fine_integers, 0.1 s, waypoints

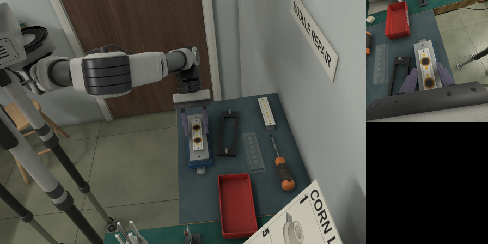R 582 -242 52, -27 -58 -77, -91 41 1, 49. Camera 358 -880 759, 20 69 -70, 89 -43 -16
58231,-24230,5172,13735,-21045,4820,4868

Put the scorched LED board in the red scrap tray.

58251,-24213,5199,13739,-21048,4830,4468
